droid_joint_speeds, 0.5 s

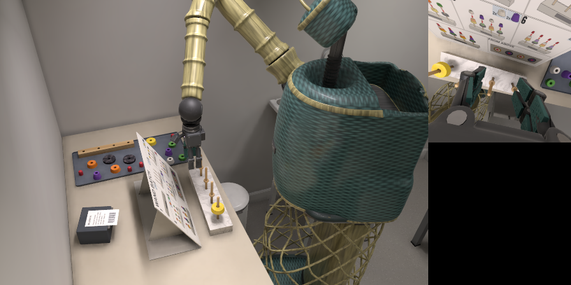R joints 136 24 39 135 -72 -44 68, 497 -75 1078, 0 1 -100, 26 -97 -1, 64. Torso joints 767. Base. Camera 453 1080 2058, -3 -79 -61, -100 3 1

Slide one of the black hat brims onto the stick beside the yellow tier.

[0.00, 0.38, -0.26, -0.20, -0.04, -0.13, -0.54, 0.38, -0.001, 0.000, 0.000, 0.000]
